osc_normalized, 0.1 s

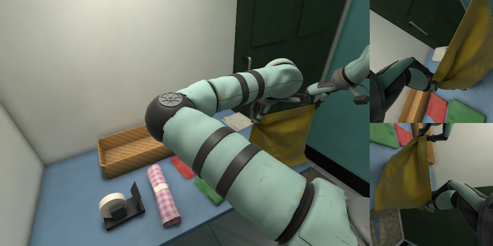R 434 -175 1022, 16 -34 -93, 88 47 -2, 0, tips 13 35 106, 18 41 105, 4 40 106. L 484 21 1009, 6 13 -99, -88 47 1, 0, tips 13 -32 105, 17 -41 105, 3 -39 106. Base. Camera 88 427 1370, 77 -31 -56, -42 -91 -8

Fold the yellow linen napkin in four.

[0.035, -0.013, -0.009, -0.005, 0.006, -0.001, 1.00, 0.000, 0.000, 0.000, 0.000, 0.000, 0.000, 0.000, 0.000, 0.000, 0.035, -0.013, -0.008, 0.005, 0.014, 0.001, 1.00, 0.000, 0.000, 0.000, 0.000, 0.000, 0.000, 0.000, 0.000, 0.000, 0.000, 0.000, 0.000]
